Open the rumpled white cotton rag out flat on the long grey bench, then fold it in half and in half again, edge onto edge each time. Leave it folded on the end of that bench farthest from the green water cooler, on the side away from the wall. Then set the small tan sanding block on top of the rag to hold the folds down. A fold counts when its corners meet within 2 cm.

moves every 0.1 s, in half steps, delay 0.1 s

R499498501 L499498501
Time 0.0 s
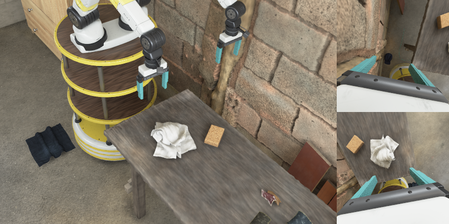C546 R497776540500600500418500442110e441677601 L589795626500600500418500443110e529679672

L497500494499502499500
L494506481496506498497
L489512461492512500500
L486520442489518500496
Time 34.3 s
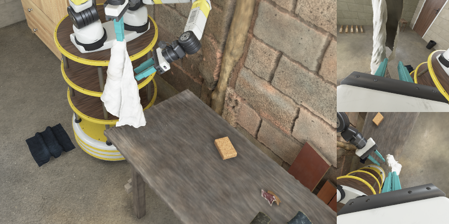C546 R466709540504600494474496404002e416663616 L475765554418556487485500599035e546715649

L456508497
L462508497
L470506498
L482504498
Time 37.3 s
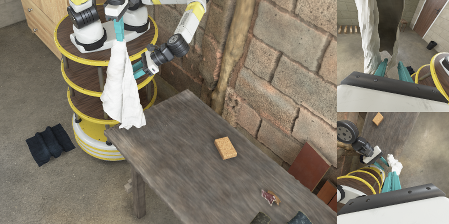C546 R466709540504600494474496404002e416663616 L466767552418556487485500599035e544715646

hold
hold
hold
hold
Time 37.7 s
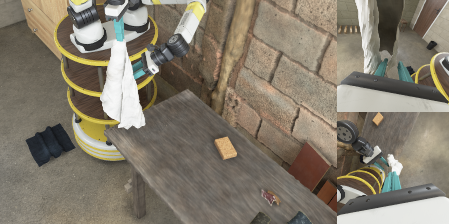C546 R466709540504600494474496404002e416663616 L466767552418556487485500599035e544715646

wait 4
L497504503500500500496
L496510501500500500491
L496520501
L493528501500500500489
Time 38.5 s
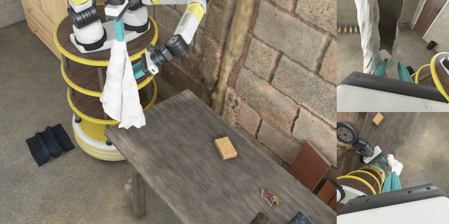C546 R466709540504600494474496404002e416663616 L466770552418556487485500599026e544717645

L493530501
L493530501
L494524503
L496514501
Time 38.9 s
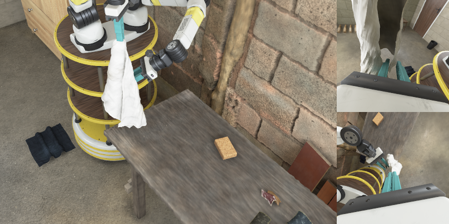C546 R466709540504600494474496404002e416663616 L465776552418556487485500599024e545720644

hold
L500500503
hold
hold
hold
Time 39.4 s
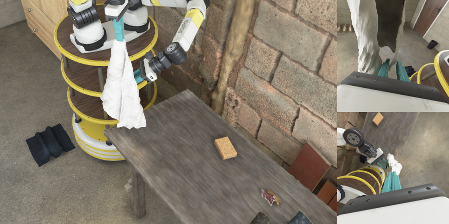C546 R466709540504600494474496404002e416663616 L464777552418556487485500599024e545720644

hold
hold
hold
hold
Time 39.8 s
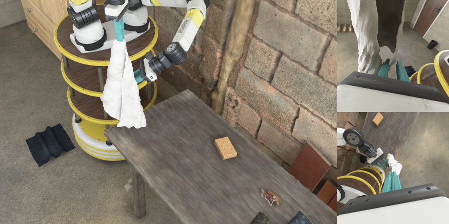C546 R466709540504600494474496404002e416663616 L464777552418556487485500599024e545720644

hold
hold
hold
hold
